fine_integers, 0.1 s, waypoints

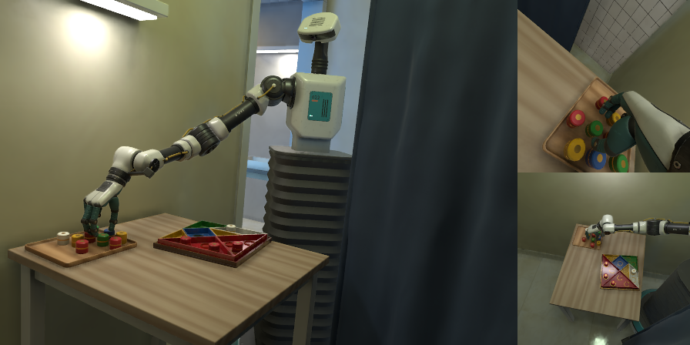R 426 -683 855, 0 0 -100, 85 -53 -1, 46, tips 15 16 125, 24 78 126, 6 77 125, -10 40 66, -21 39 59. Base. Camera 1532 -345 1206, -99 9 -14, 8 99 9
42586,-68256,85515,-27453,-15180,49,4610,1486,1623,12474,2377,7750,12554,622,7715,12511,-1007,3993,6592,-2143,3922,5941,0,0,0

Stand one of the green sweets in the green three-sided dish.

42634,-68098,85569,-27471,-15031,30,4589,1487,1594,12481,2377,7828,12550,619,7706,12509,-1011,3984,6585,-2101,3886,5911,-20,-75,-2
